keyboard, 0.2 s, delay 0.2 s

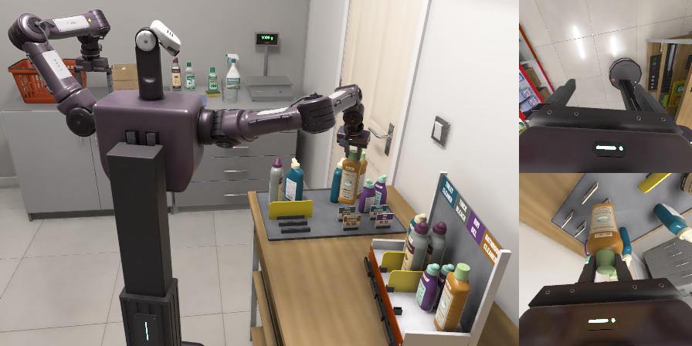R 376 652 1451, 19 91 36, -89 0 46, 33. L -628 481 1632, 0 100 0, 99 0 -11, 110. Base. Camera 959, 2 45 89, 100 -3 0

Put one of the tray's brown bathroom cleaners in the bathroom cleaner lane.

R> d3 r2 s14 e1 x5
